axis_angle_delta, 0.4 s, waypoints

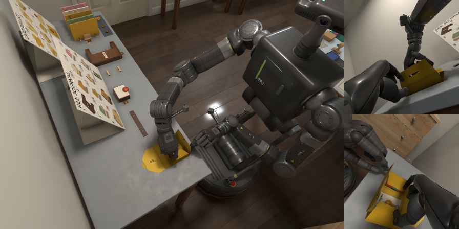R 505 -24 827, 0 -11 -99, 6 99 -11, 40, tips 15 9 115, 15 84 116, 6 44 75, -10 40 66, -22 39 60. L 411 15 841, 88 10 -47, -45 -15 -88, 8, tips 15 -30 124, 15 -63 126, 6 -44 75, -10 -40 66, -22 -39 60. Base. Camera 755 302 1738, -32 -44 -84, -88 47 9

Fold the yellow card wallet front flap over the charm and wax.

right position: 0.0 0.0 -0.5; rotation: -0.61 0.74 -0.27 0.4; gripper: 4.2; thumb: 0.0 0.0 0.0; index: 0.0 0.5 0.0; middle: 0.0 0.0 0.0; ring: 0.0 0.0 0.0; little: 0.0 0.0 0.0
left position: 2.5 0.1 -0.1; rotation: -0.11 0.99 -0.11 6.0; gripper: 1.0; thumb: 0.1 0.0 0.0; index: 0.0 -0.1 -0.1; middle: -0.1 0.0 0.0; ring: -0.1 0.0 0.0; little: 0.0 0.0 0.0
base: -0.1 0.0 0.0
